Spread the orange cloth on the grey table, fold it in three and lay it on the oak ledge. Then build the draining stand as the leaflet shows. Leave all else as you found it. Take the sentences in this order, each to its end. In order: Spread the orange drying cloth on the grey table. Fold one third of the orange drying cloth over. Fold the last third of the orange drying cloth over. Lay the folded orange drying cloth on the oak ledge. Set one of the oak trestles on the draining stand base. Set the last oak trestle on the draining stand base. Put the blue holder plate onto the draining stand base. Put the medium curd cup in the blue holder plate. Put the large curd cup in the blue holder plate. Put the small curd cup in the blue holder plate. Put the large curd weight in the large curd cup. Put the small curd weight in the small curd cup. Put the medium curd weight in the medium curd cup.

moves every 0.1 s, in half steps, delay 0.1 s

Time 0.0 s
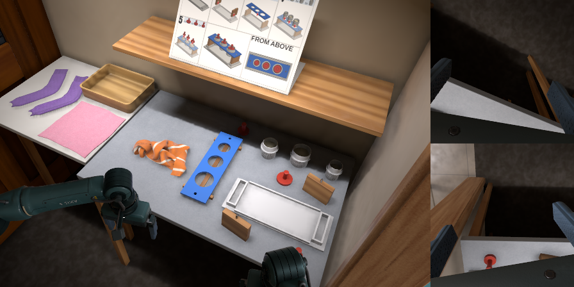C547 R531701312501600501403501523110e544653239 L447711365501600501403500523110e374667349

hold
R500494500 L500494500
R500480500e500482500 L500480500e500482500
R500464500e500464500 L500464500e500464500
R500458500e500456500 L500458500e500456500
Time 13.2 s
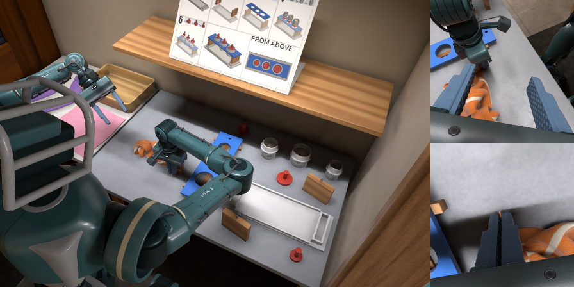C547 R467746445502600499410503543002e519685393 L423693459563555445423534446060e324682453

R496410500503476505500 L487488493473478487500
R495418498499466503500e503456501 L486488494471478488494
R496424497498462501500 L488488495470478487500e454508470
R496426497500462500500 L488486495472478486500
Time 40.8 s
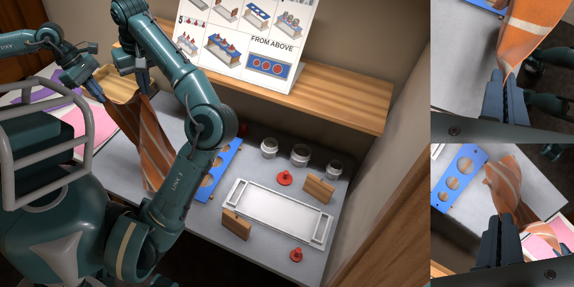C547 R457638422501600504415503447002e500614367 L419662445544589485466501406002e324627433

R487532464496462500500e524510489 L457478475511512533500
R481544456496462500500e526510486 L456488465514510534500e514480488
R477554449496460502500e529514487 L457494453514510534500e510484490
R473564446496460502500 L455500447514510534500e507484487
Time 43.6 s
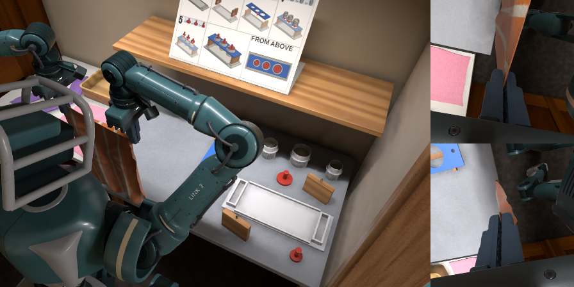C547 R451660401499600500454499411002e513621363 L399659428500600500453500412002e326621427

hold
hold
hold
hold
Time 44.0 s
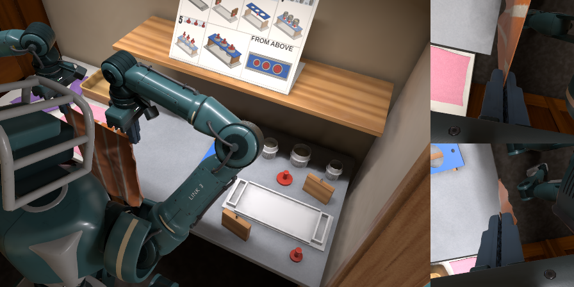C547 R451660401499600500454499411002e513621363 L399659428500600500453500412002e326621427

hold
R504522507 L504524507
R508546519502500499500 L509550518
R518562538 L519568535501500502500
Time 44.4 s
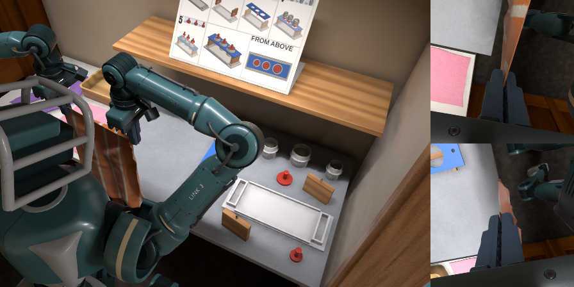C547 R451664403500600500454500411002e514623364 L400664430500600500453500412002e326622429

R526566552e513526525 L527570551e521514530
R533566562e512528527 L532568560e528514530
R535566565 L532564564e531516533
R536564567 L534564568e533520537
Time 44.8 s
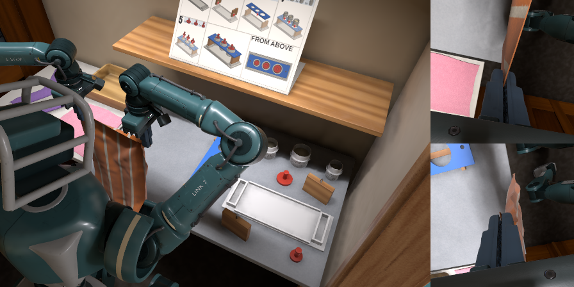C547 R458678415500600500453500411002e517629370 L406678442499600500454499411002e332625436

R534564568 L535564570e538522536
R534564568 L536564567e540524535
R536564567 L536564567e541526535
R536564567 L536564567e543526534
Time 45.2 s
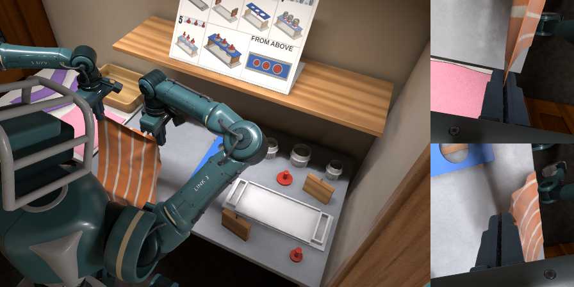C547 R465691429500600500453500412002e518636377 L414691456499600500454499411002e340630443

R533562566 L534564568e542528532
R533562566502500499500 L533562566
R532562564 L533562566504500498500
R533560562504500498500 L533560562505500497500
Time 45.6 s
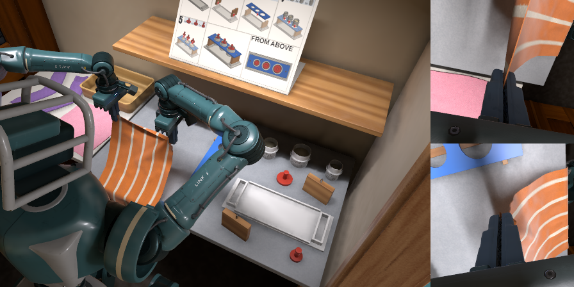C547 R472704443500600500453500412002e518644384 L421704470500600500454500411002e350637450

R531558558505500497500 L532560560507500496500
R529558557507500496500 L530558559511500494500
R528556556507500496500e488524525 L529556557511500494500
R528554556507500496500 L528554556511500494500
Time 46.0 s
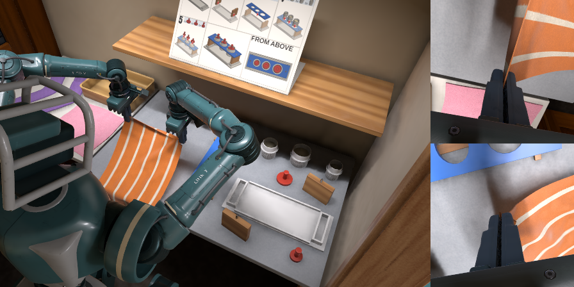C547 R478715454502600503453504412002e517650389 L427715480502600505454506411002e355643453

R528554556509500495500 L529556555512500493500e533530512
R527556554510500497500 L529556555512500493500e533530510
R527556554508500498500 L529554555512502493500e533536512
R529554555507500496500 L528554556511502494500e533540512
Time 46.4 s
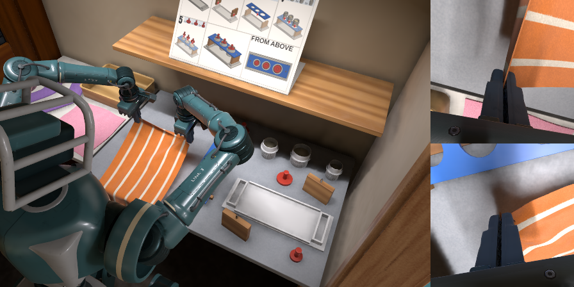C547 R485728467504600509453510412002e513658396 L433728493507599513454515413002e364652457

R528556556507500496500 L528556556511500494500
R528554556509498495500 L528556556512500493500
R528556553509500495500 L529554555512500493500
R527554554509500495500 L529554555512500493500
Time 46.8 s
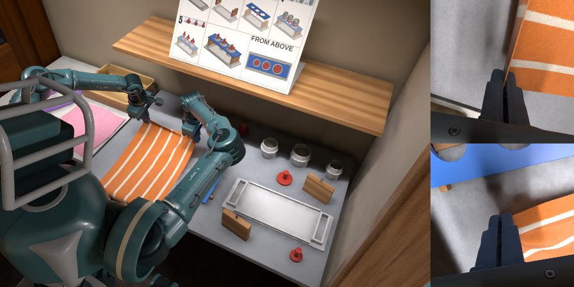C547 R491739478507599513454515413002e509667402 L439740504510597520454523414002e372661459

R527554554507500496500 L529552555511500494500
R524548548507500496500 L527546549511500494500
R521538539 L521538539509500495500
R511520521504500498500 L512522523
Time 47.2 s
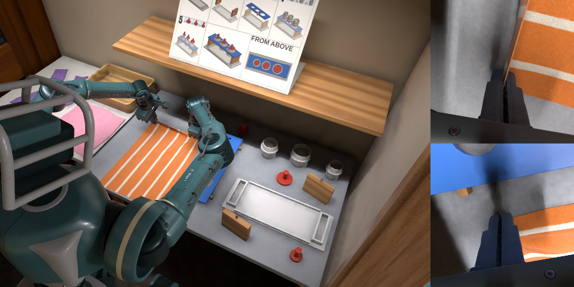C547 R496749488510598517454520413002e502677407 L444750514514595526455530416002e379672458

hold
R501500502
L500500500502500499500
hold
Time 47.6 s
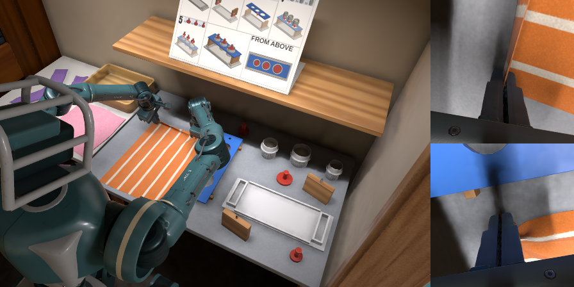C547 R497750489510598518454521413002e501678407 L445750515514595527455531416002e380674458

hold
R498500501502500499518 L501498502500500500518
R499500503 L502496504
hold
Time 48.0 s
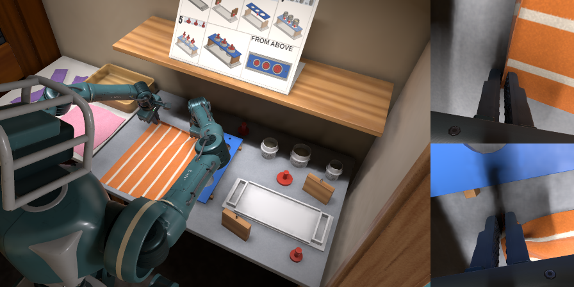C547 R497750489510598519454522414018e501678407 L445750516514595528455531416016e380673458

R503500505 L502498504
R510494519 L510494519
R518486533 L518486533
R516468530 L516470530
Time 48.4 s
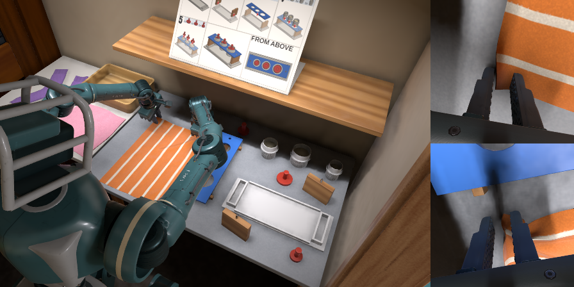C547 R498749492510598519454522414020e499679408 L447749518514595528455531416020e382674457

R509458516 L509456518
R504464507500500500500 L504462507
hold
hold
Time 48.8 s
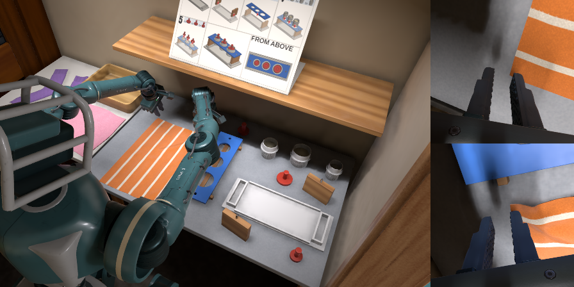C547 R500742495510598519454521414020e494678411 L448742521514595528455531416020e387675456

hold
R485490481498500501505 L489490479496498502503
R470478457496500502507e550452475 L476478452493498504507
R460472433495500503500e564442463 L463466427489498506500
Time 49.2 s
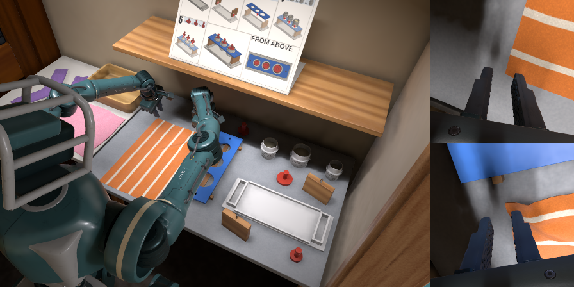C547 R497741491510598517455520413027e499674408 L446740517513596526456529415027e382670457

R450474416493500504500e561444458 L456466410487498505500e429424507
R445486407493498504500e556452456 L451472404487500505500
R447496401493498504504e548460458 L446482400489500506503
R446504400493500504500e541472462 L444496401491500505500
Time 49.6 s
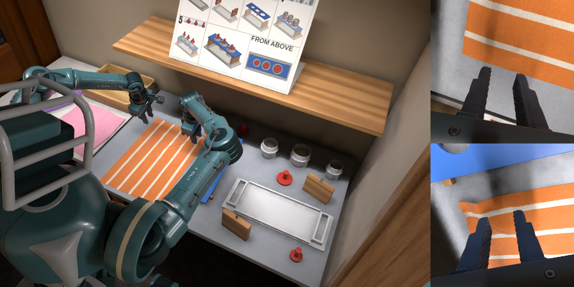C547 R486738473507599514455516412031e511664400 L436735498509598519455521413030e367656458

R449504400493500504500e532476467 L443508403493498504503e427482499
R448506403493500504500e527478470 L443514403e429494499
R448506403495500503500e522480473 L443514403496500502500e438488495
R447504401495500503500e517482477 L445514402495500503500e444494494
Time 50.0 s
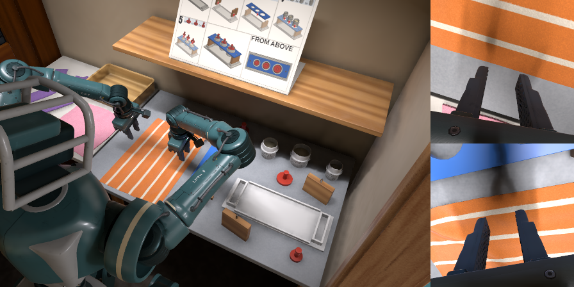C547 R475739453505599510455512412031e516659393 L424737478508598516455518412033e353651457

R450504402495498503503e513484482 L447514401493500504500e445508495
R447504401493498504500e507486487 L447512401490500503500
R448504403e504486491 L447508401490500503500
R448504403495500503500e500488496 L449506400489498506500
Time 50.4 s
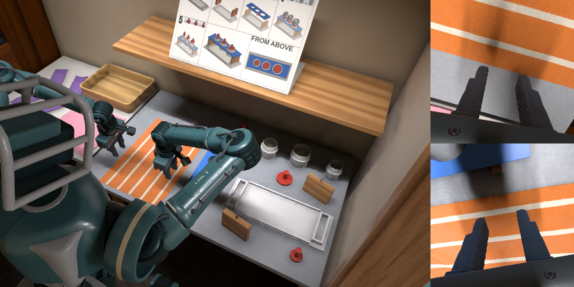C547 R464740432504600507455508411034e518655390 L413739458506599511455512411033e343652456

R450502407495500503500 L451506404489498506500
R458502423 L459506420491500505500
R469502442496500502500 L470504439493500504500
R483502468 L484502466
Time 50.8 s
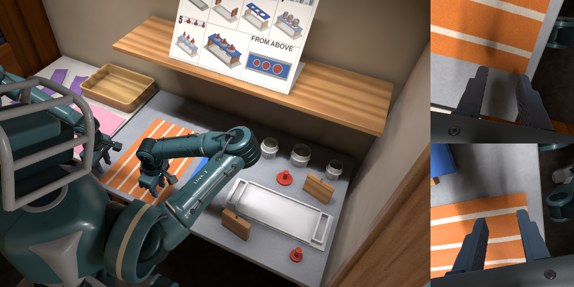C547 R455740416503600505455506411034e517654390 L405740441503600505455506411033e338651454

hold
R499500498
hold
R500504500 L500504500
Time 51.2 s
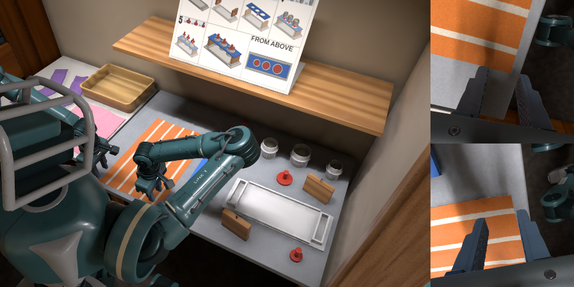C547 R455740415502600504455505411034e517654391 L404741439502600505456505411033e338651454

R501524502 L497524499e496528509
R502546504 L494546501e500546513
R500554504 L495556503e503546514
R501548502 L499548503e504542512
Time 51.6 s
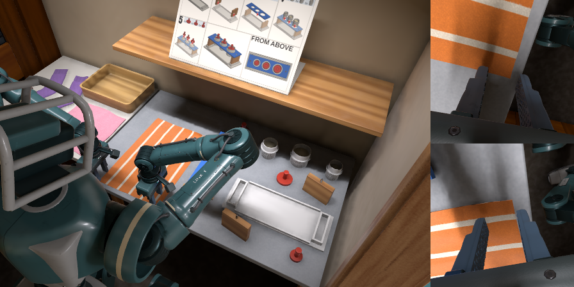C547 R455747415502600504455505411034e517657392 L403747440502600504456505411033e338656456

R500528500 L500528500
hold
R500500500 L500500500
hold
hold
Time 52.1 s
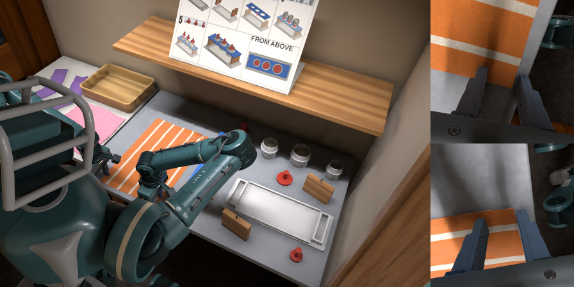C547 R455752415502600504455505411034e516661394 L403752440502600504456505411033e339662457

R500500500
R500502500 L500504500
R500506500 L500506500
R500506500 L500506500
R500506500500500500497 L500506500
R500506500500500500496
